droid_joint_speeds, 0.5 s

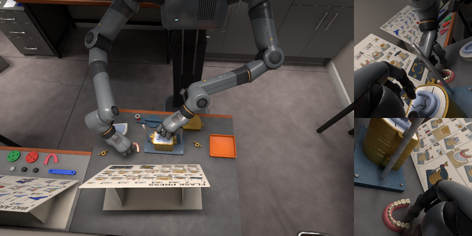R joints 21 50 -32 80 81 -50 -46, 577 -311 22, -1 0 -100, 62 79 0, 0, tips 16 35 124, 25 59 125, 6 44 67, -13 42 59. L joints 45 30 -71 96 27 -35 31, 543 -118 123, 14 -19 -97, -55 80 -24, 8, tips 18 -29 107, 26 -64 109, 6 -44 75, -13 -40 67. Torso joints 806. Base. Camera 931 -74 926, -50 0 -86, 0 100 0

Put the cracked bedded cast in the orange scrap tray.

[0.01, 0.11, -0.01, 0.12, 0.04, -0.02, 0.10, 0.89, 0.000, -0.012, 0.000, 0.000, 0.011, 0.000, 0.000, 0.000, 0.015, 0.000, -0.005, 0.013, 0.00, 0.00, 0.00, 0.00, 0.00, 0.00, 0.00, 0.91, 0.000, 0.000, 0.000, 0.000, 0.000, 0.000, 0.000, 0.000, 0.000, 0.000, 0.000, 0.000, -0.002, 0.000, 0.000, 0.000]
